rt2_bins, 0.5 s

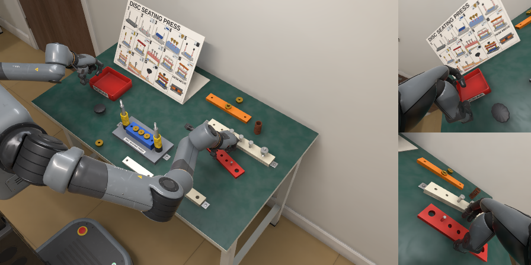R 639 -304 40, 0 0 -100, 99 -14 0, 57, tips 17 10 124, 27 84 125, 6 84 125, -13 40 66. L 490 259 144, 0 0 -100, -97 -26 0, 19, tips 17 -22 108, 26 -70 109, 6 -44 75, -13 -40 67. Base. Camera -29 -815 1222, 45 42 -79, 69 -73 0

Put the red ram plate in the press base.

0 128 128 111 128 128 128 103 128 128 128 128 128 128 128 128 128 128 128 128 128 128 128 128 128 128 205 128 128 128 128 128 128 128 128 128 128 128 128 128 128 128
